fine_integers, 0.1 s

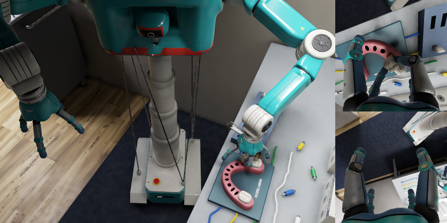R 556 -219 405, 0 0 -100, 0 100 0, 126, tips 0 -73 123, 72 0 123, 0 72 123, -72 0 123. L 423 329 85, 0 1 -100, -100 -6 0, 22, tips 0 18 122, 75 0 122, 0 -17 121, -76 0 121. Base. Camera 982 114 988, -64 -6 -76, -5 100 -3
55565,-21858,40482,-1,-31396,-3,12610,0,-7257,12321,7238,0,12328,0,7240,12327,-7239,0,12327,42296,32854,8464,-22850,21522,96,2175,0,1804,12187,7535,0,12204,0,-1711,12150,-7591,0,12111,0,0,0

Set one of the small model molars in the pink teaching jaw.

55566,-21853,40486,-3,-31407,-3,12610,0,-7253,12323,7235,0,12329,0,7235,12329,-7235,0,12329,42278,32878,7935,-22846,21520,85,701,0,866,11730,7525,0,12211,0,-448,11484,-7600,0,12103,-1,2,1
